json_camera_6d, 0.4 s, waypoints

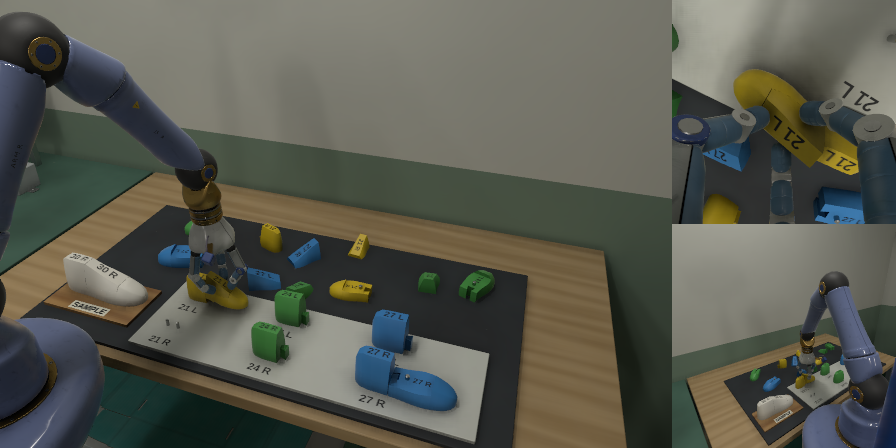R -232 117 1079, 7 86 51, -93 -13 34, 31, tips 0 -22 144, 22 10 146, -22 10 146. Base. Camera 731, 0 -85 -52
{"arm": {"position": [-0.232, 0.117, 1.079], "rotation": [-0.357, 0.497, -0.791, -0.931, -0.125, 0.342], "gripper": 0.031, "thumb": [0.000, -0.022, 0.144], "index": [0.022, 0.010, 0.146], "middle": [-0.022, 0.010, 0.146]}, "base": [0.000, 0.000, 0.000]}

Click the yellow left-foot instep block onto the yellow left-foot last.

{"arm": {"position": [-0.233, 0.122, 1.083], "rotation": [-0.357, 0.501, -0.788, -0.930, -0.109, 0.351], "gripper": 0.016, "thumb": [0.000, -0.022, 0.144], "index": [0.015, 0.009, 0.144], "middle": [-0.015, 0.008, 0.144]}, "base": [0.000, 0.000, 0.000]}
